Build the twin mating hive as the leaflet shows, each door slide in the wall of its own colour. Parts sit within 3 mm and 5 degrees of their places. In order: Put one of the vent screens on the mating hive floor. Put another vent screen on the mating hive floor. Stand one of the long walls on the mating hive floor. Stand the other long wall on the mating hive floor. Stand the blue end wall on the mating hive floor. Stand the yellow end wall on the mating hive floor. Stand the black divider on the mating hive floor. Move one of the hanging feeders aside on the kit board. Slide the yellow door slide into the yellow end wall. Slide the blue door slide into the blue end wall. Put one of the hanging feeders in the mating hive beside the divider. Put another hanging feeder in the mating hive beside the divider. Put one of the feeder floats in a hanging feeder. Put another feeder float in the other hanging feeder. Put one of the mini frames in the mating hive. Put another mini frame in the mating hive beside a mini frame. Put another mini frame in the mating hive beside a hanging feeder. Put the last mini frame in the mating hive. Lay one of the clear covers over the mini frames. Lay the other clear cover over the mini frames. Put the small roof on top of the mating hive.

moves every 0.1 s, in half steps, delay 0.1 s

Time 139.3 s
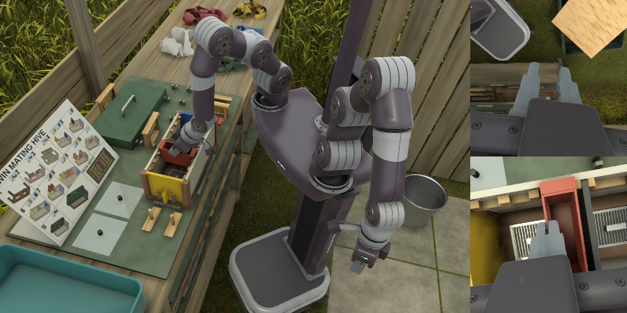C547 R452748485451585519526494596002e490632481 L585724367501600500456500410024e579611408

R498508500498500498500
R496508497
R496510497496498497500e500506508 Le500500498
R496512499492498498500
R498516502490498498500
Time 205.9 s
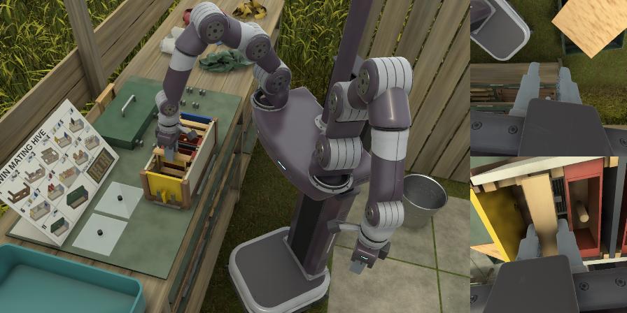C547 R452746476496600494528507596023e485630494 L585724367501600500456500410024e579612410

R502512500
R504506501498500500500
R504504501
R504506501498500498500
R502508502
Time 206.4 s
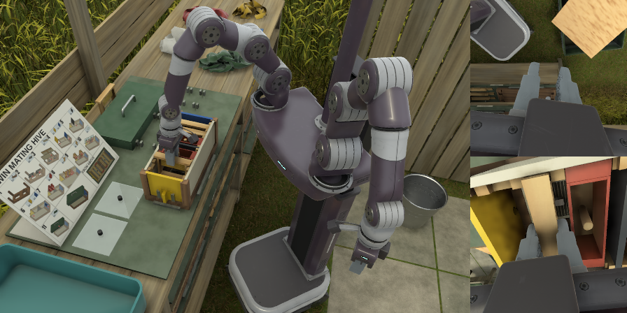C547 R453750476496600492528509596023e483632493 L585724367501600500456500410024e579612410

R501506506500500498500
R500502508
R503502505504500499500
R503506505507500497500
R502510502509500496500
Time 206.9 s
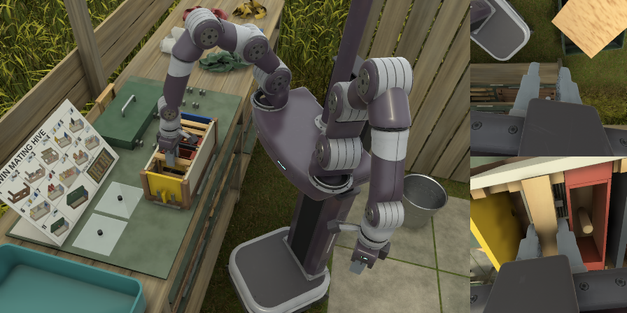C547 R453751477498600494528506596023e482633493 L585724367501600500456500410024e579612410

R500510502509498496500
R500506502506498499500
hold
hold
R502500502500500500510
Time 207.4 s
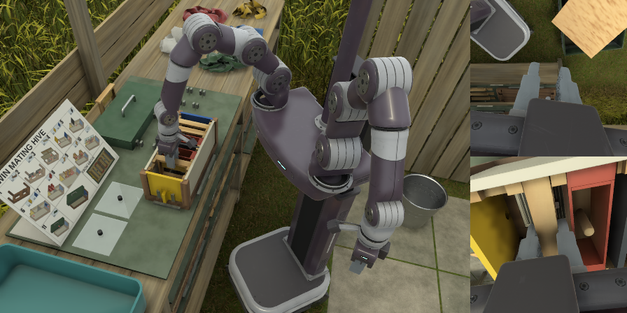C547 R453753477500600499527501596023e481635491 L585724367501600500456500410024e579612410

R502500502500500500506
hold
hold
hold
hold
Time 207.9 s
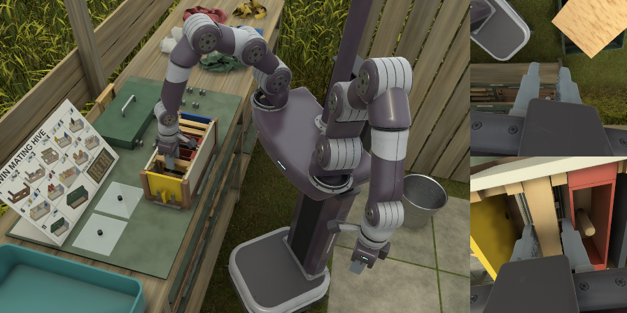C547 R453753477500600499527501596032e481635491 L585724367501600500456500410024e579612410

hold
hold
hold
R500474502
R501450504
R507444518500496498500
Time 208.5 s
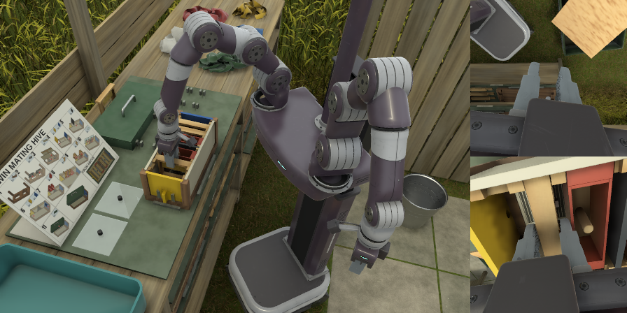C547 R452748477500600499527501596029e483632492 L584724367501600500456500410024e579612410

R511450535499494496500
R517464567498488491500
R526476597498482489535
R531490618499478485500
R534498627499478484500
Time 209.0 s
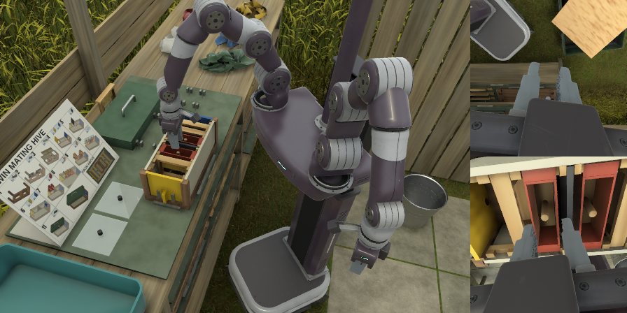C547 R458740496507600497515501599063e487624505 L585724367501600500456500410024e579612410

R535504633501476484500
R535506631501476484500
R535506631503476484500
R535504631503476484500
R535504633505476485500
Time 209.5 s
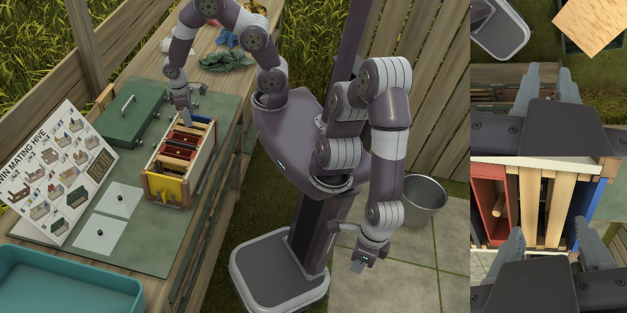C547 R466741529521598500493502600064e486625524 L585724367501600500456500410024e579612410

R534504635505476485500
R534504635505476485500
R533506633507476485500
R534506635507474485500
R534504635507474485500
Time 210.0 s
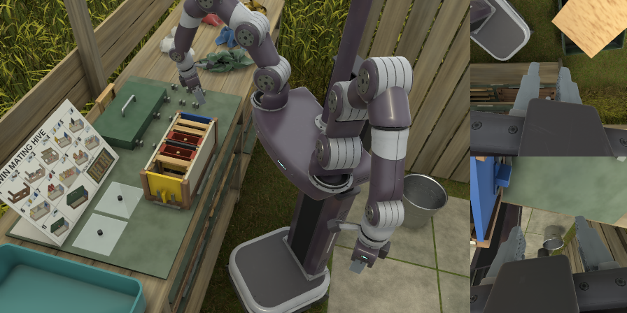C547 R475742564533594508472502596064e486630543 L585724367501600500456500410024e579612410

R532502637509476485500
R532504635511476486500
R532504635511474484500
R531504633511474486500
R529502630511476488500
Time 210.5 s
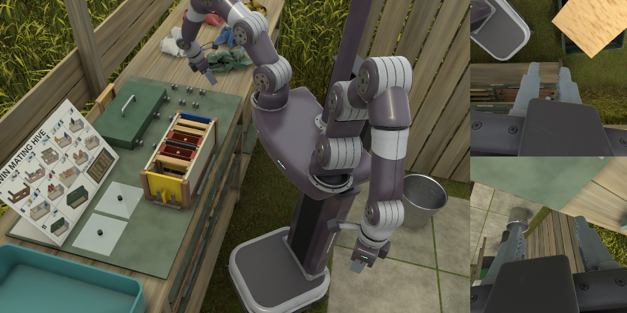C547 R483743599541589521452501588064e489638559 L585724367501600500456500410024e579612410

R528502626511478488500
R524502605510480490500
R518500581510484492500
R510498543
R503500515
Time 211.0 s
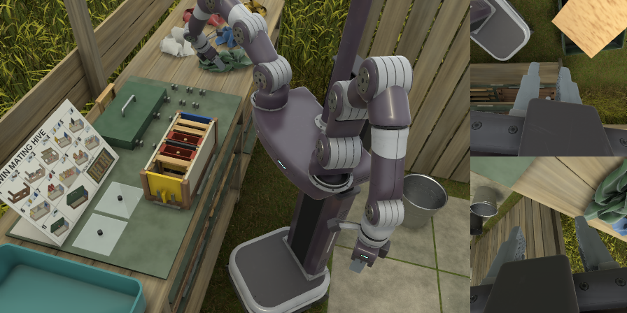C547 R488744623544584532440500580064e491645569 L585724367501600500456500410024e579612410

hold
hold
hold
R500498498
R501498496
R499498496
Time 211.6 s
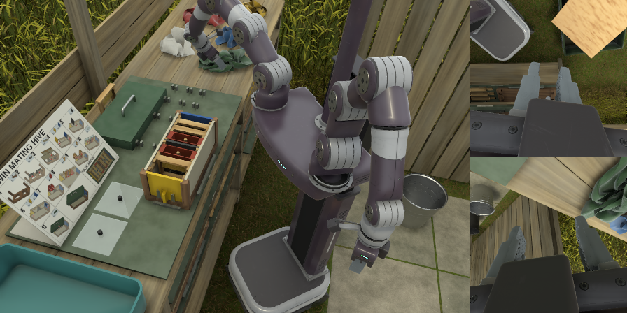C547 R488744623544583533440500580064e491645569 L585724367501600500456500410024e579612410

R499498496
hold
hold
hold
B499500504
B498498515
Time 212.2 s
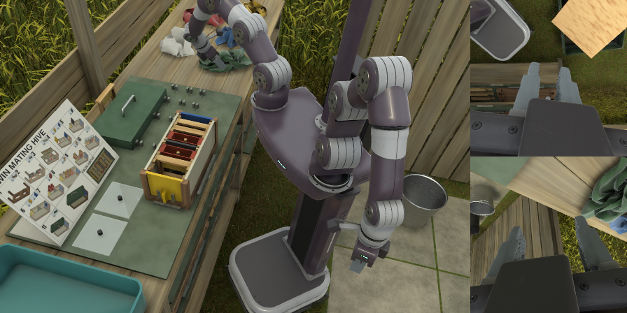C547 R488744622544583533440500580064e491645568 L585724367501600500456500410024e579612410

B496496530
B493493546
B491492558
B490491567
B489490572
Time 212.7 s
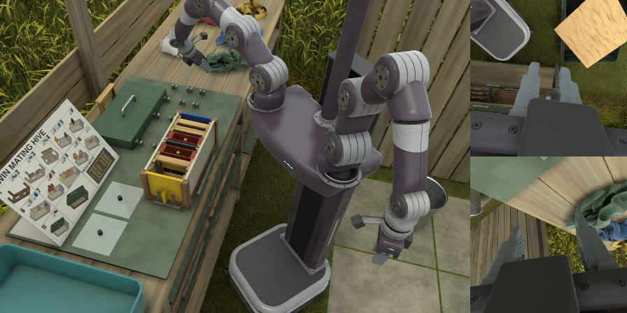C547 R466744611538583540427500568064e479645558 L606724376501600500472500404024e593612417

B489490572
B490491566
B492492559
B494493546
B495495532
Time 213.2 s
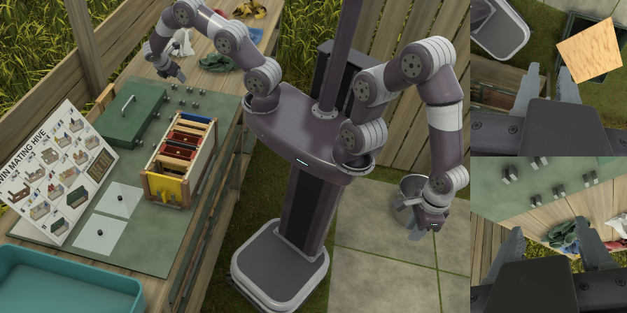C547 R441744590527583548413500550064e465645542 L631724394501600500495500400024e608612430

B497498516
B499498510
B498493518
B496487534
B495482550
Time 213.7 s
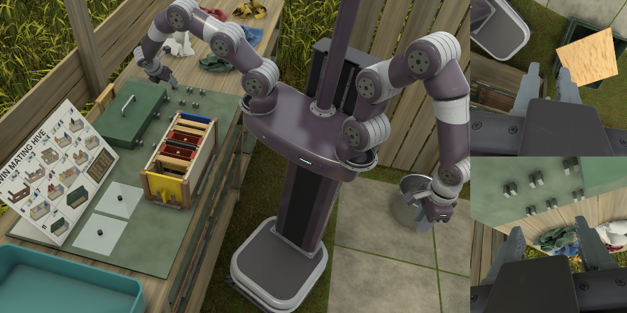C547 R433743582523583550410499543064e460645537 L637724401501600501503501400024e612612436

B494478561
B493474569
B492473573
B492473572
B493476565
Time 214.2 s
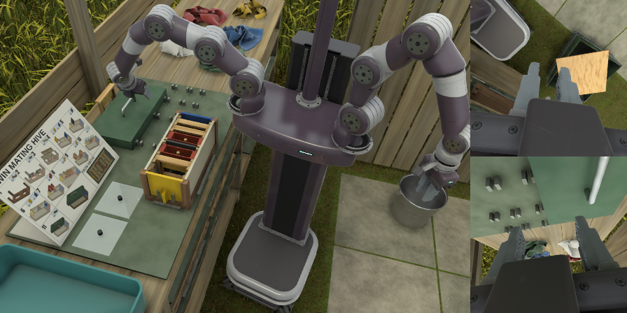C547 R406744557511583554402500520064e445645519 L648724431501600500527500404024e616612458

B494479557
B496484546
B497489530
B499495514
hold
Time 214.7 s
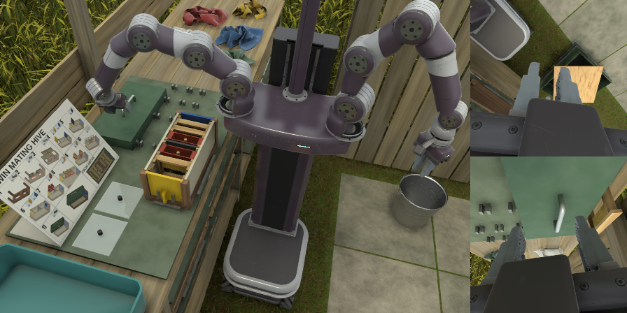C547 R394744539503583555400500506064e438645506 L652724449501600500541500409024e616612471

hold
hold
hold
hold
R486502520502496500500
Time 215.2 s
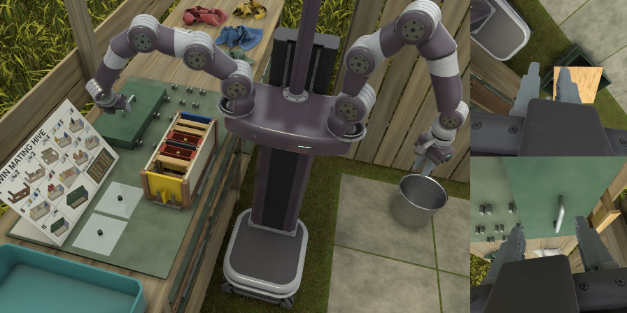C547 R394744539503583555400500506064e438645506 L652724448501600501540500409024e616612471

R469506543506490499500
R450510567510484500500
R432512586512480500500
R419516600514478503500
R413518607516476503500
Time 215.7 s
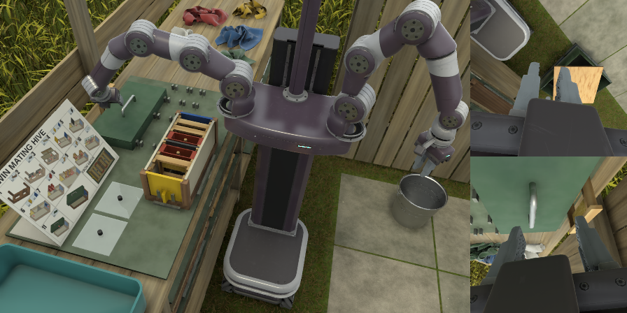C547 R380747557495579562400500492064e432656515 L652724448501600501540500409024e616612471

R418520602516474503500
R429520592516476503500
R445522569511482504500
R464522546507488504500
R481514523
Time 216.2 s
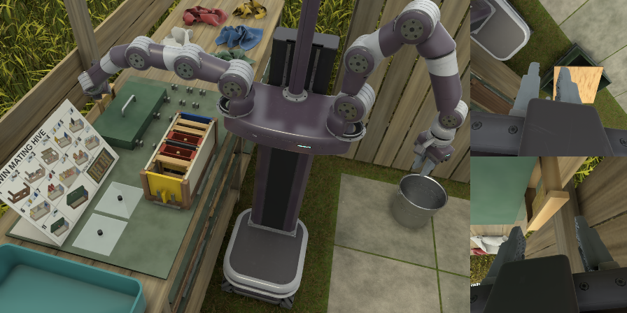C547 R363753578484572567403501476064e429676525 L652724449501600500540500409024e616612471

R495504507504496503500
hold
R500496498
R500500498
R500516498
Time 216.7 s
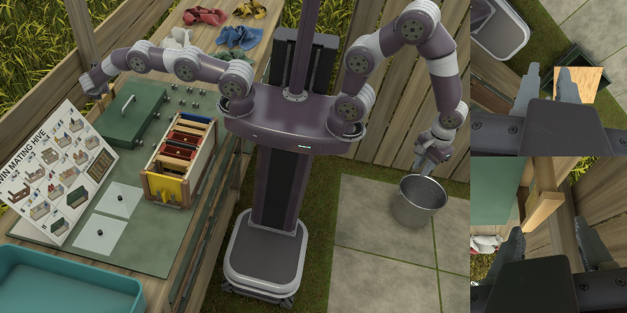C547 R362754579482571568403500474064e429677525 L652724448501600501540500409024e616612471

R502530498500502502500
R502532498
R502526498
R503514496
hold
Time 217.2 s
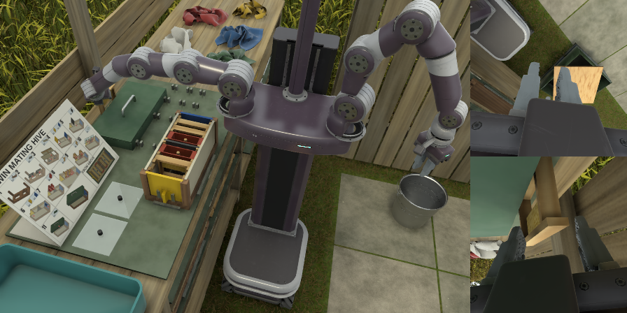C547 R362761579482571568403499475064e429684525 L652724448501600501540500409024e616612471

R502498498
hold
R502498500500500500460
R502498498500500500460
R502498498500500500460
R502498498500500500475
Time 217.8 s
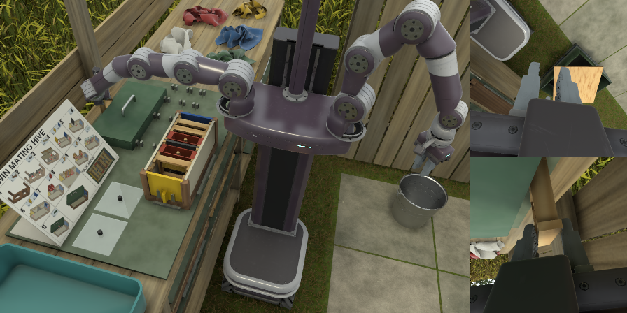C547 R362762579482571568403499475024e429684525 L652724448501600501540500409024e615612471

hold
hold
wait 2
R500472500
R500444498
R508412491500498500500
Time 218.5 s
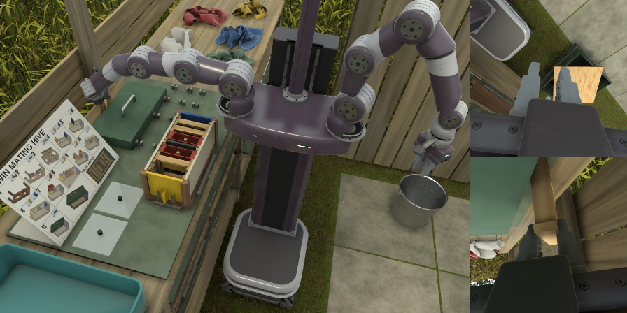C547 R362756579482571568403499475023e429679525 L652724448501600500540500409024e616612471

R518396479500496500500
R535388460500490500500
R552398443500486498500
R566422425500482498500
R576446413500478498500
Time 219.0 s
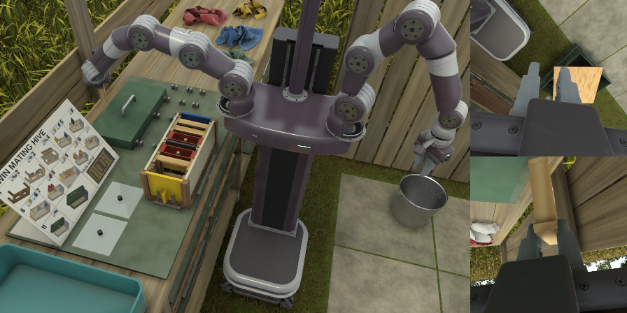C547 R372732568474570566407499464023e438647519 L652724448501600501540500409024e616612471

R584464405500476498500
R587478401498476498500
R585484401498476498500
R585484401500474498500
R585484401500474498500
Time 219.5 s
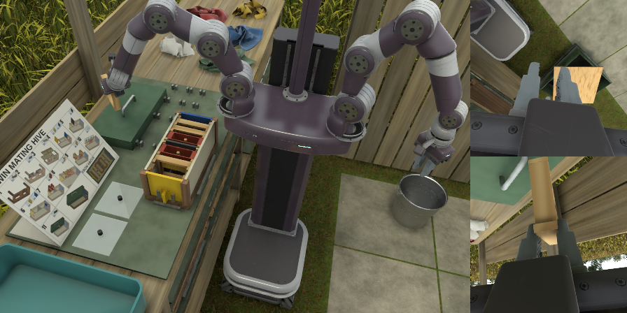C547 R393725542459570559417499444023e455629507 L652724448501600501540500409024e615612471

R585484401498474500500e564458458
R585484401498474500500e564462458
R585486401500474498500e565466458
R587486399500474498500e569472459
R585486401498474498500e571474463
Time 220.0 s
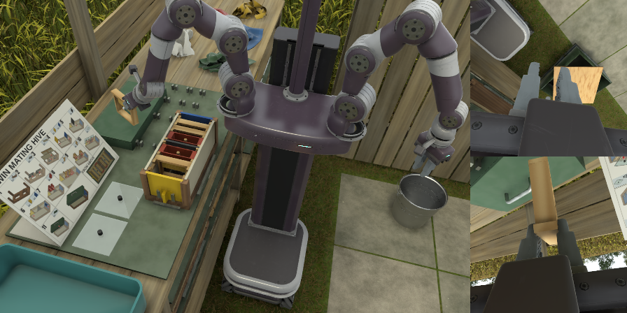C547 R415721517447569548433499426023e472619496 L652724448501600501540500409024e616612471

R585486401498474498500e568474467 Le502502500
R583484400498474498500
R584484398500474498500
R584486398500474500500
R585488399498472500500e564492484
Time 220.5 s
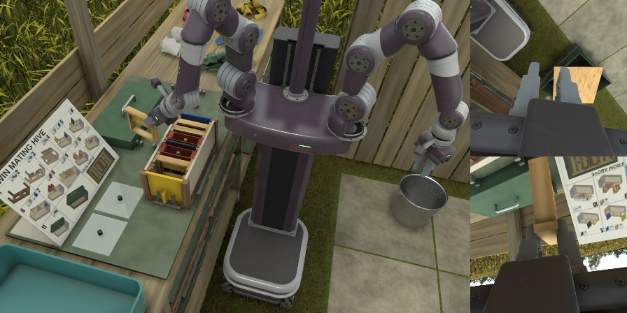C547 R438718491437569535452500412023e490613488 L652724448501600501540500409024e616612471

R583492400498474498500e556496485
R578500405500476498500
R570512416500478498500
R551528439498484498500
R530536461498490498500
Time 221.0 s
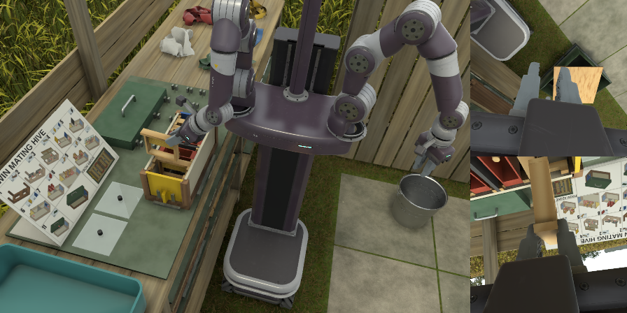C547 R456719469432570521470500405023e501615480 L652724448501600501540500409024e615612471

R514526482
R503510495
hold
hold
R500500502500498500500
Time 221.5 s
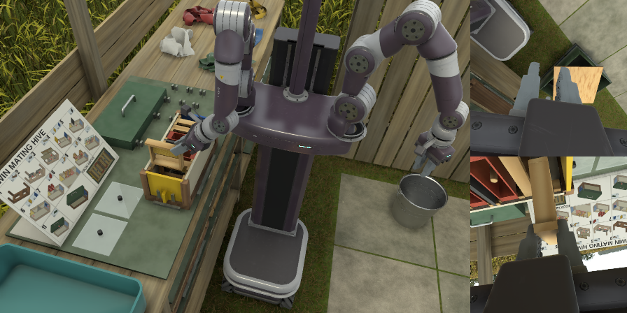C547 R458722466432570520472500404023e501617476 L652724448501600501540500409024e615612471

R500500500
R500506498
R501520496502502498500
R501534496
R500540498
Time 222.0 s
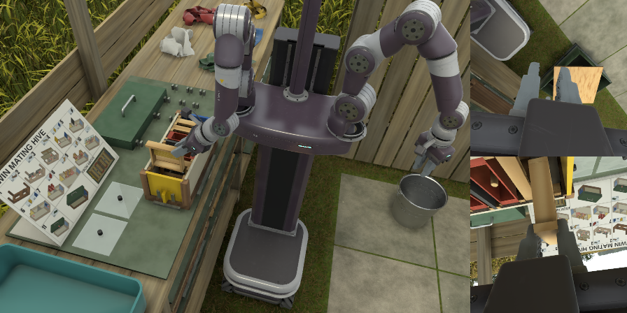C547 R458726466432571521472501404023e501620472 L652724448501600501540500409024e615612471

R500542500
R500544502
R500548502503498496500
R500554502507500495500
R500550502509500494500
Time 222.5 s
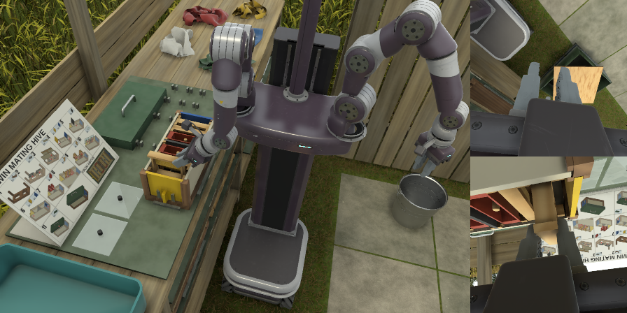C547 R458739465433571522472504404023e499630461 L652724448500600501540500409024e615612471

R500542502507500495500
R500528500505498497500
R502518502
R501510504
R497506504
